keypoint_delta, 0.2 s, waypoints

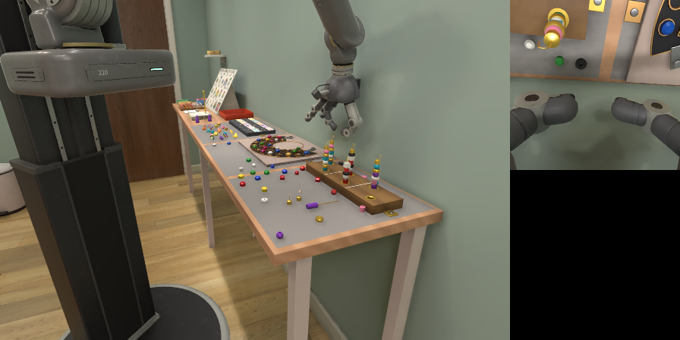R 257 225 893, 7 98 17, -42 -12 90, 28, tips 0 -27 158, 30 125 157, 0 25 160, -30 123 158. Base. Camera 1138, -1 36 93, 100 3 0

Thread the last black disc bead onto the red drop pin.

R501540519506499503501496510t500500500i500501500m500500500r500502498 B500500500
